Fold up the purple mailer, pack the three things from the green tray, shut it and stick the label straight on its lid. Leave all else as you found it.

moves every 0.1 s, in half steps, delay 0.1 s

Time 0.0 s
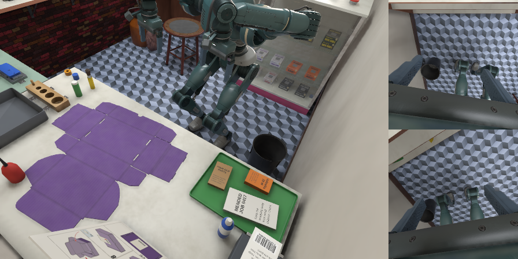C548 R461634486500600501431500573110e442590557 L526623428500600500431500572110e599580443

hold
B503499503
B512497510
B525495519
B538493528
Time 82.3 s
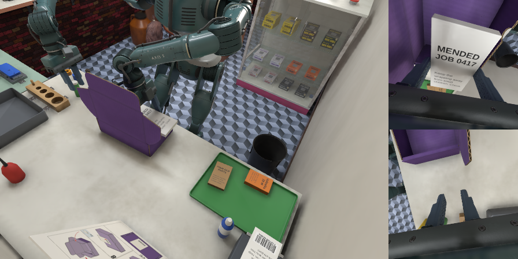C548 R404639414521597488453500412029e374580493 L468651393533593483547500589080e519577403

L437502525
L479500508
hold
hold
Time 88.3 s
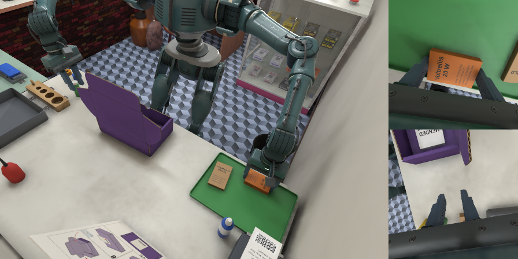C548 R404639414521597488453500412029e374580493 L568673346500600500413500549083e591589411

hold
hold
L497460501
Re500500500 L491422505500504500500e517466512
L471414516500514500500
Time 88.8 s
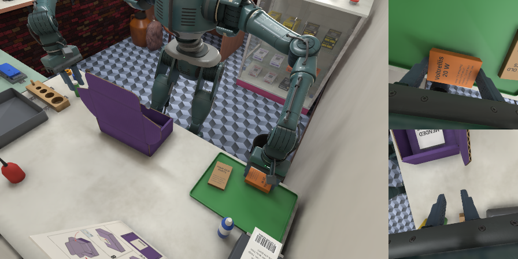C548 R405639414521597488453500412029e374580493 L567665346500600499413500549083e593586413

L446432529502526501500
L418450543502538501500
L398462554500548500500
L389470559500556500500e488482493
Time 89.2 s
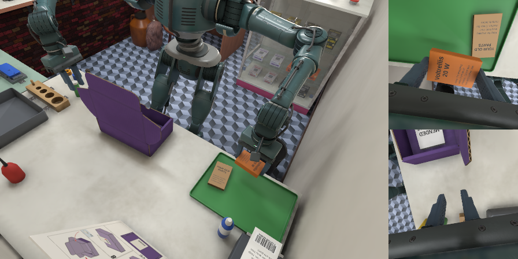C548 R405639414521597488453500412029e374580493 L551654355500600500429500570083e595582414

L389476559500560500500e475480483
L397486556500562500500
L408496551500562500500
L407500549502564501500
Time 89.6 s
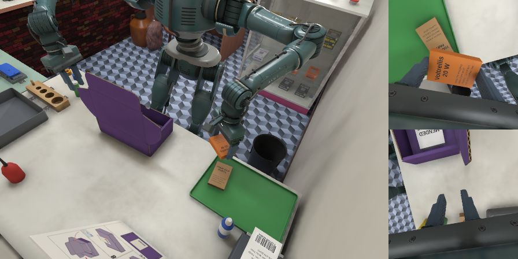C548 R404639414521597488453500412029e374580493 L530650367500600499467501594083e589579411

L401500551502562501500
L391500555500558500500e436486468
L382500556500552500500
L379500552500540500500
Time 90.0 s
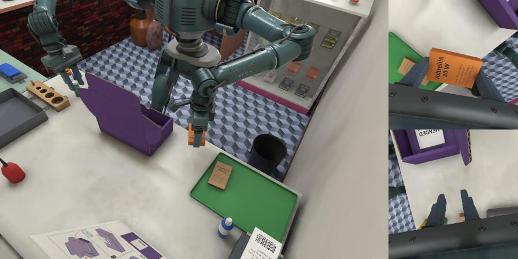C548 R405639414521597488453500412029e374580493 L507650378500600500510500600083e575577404

L384504550500528500500
L388504547499520502500e409498478
L391502544499518502500e402496484
L391502544500518500500e402500490
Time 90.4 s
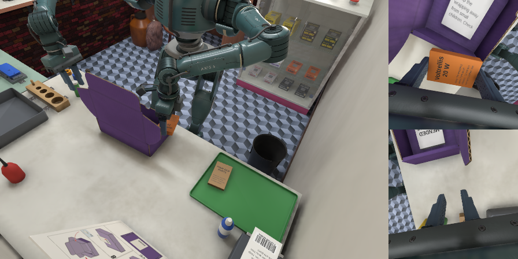C548 R405639414521597488453500412029e374580493 L483651388500600499527500596083e555576399

L391502544502518501500e397504497
L392504542500518500500
L392502542499518502500
L393502545499518502500
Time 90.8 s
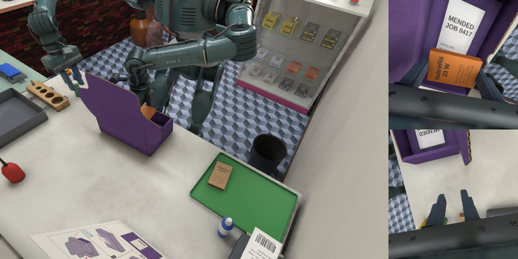C548 R404639414521597488453500412029e374580493 L460652398500600500540500592083e533578399

L401502542499516502500e405510524
L437502525500510500500e439502519
L479500508
hold
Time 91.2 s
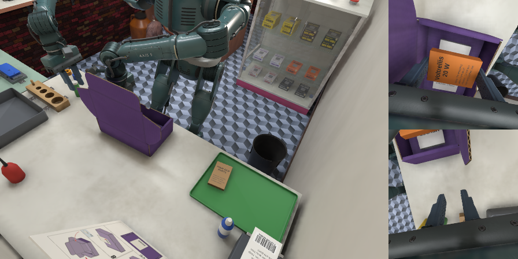C548 R404639414521597488453500412029e374580493 L446652404501600500547500588083e519580403

L503500499499500502500
hold
hold
L501530498
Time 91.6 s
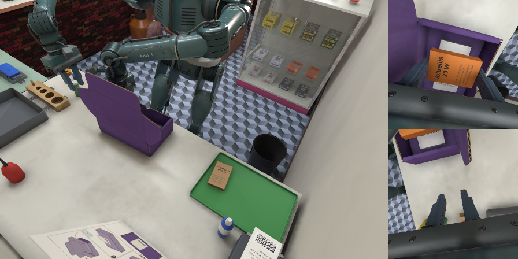C548 R404639414521597488453500412029e374580493 L446652404500600500547500588083e519579403

L501560498
L500570500
L500562500
L500550500
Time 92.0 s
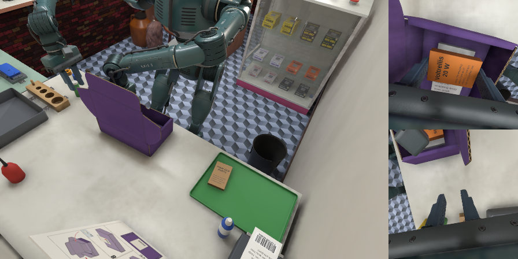C548 R404639414521597488453500412029e374580493 L446665404500600500547500588083e518587403

L500534500500500500510
L500516500500500500509
hold
hold
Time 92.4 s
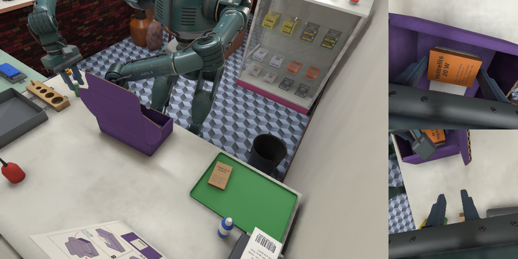C548 R404639414521597488453500412029e374580493 L446670404500600500547500588092e517590404

L500500500
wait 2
L500450500e504466495
L505404498500500500497e516438494
L537404486500492500500
L574438471500482500496
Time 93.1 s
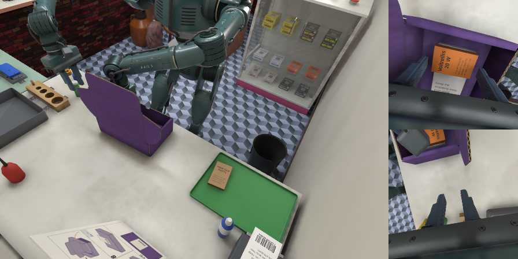C548 R404639414521597488453500412029e374580493 L447657403500600499547501588089e522581402

L603468458502474501500
L617486453503470499496e614480484
L622494451501470498500
L619496452501470498496
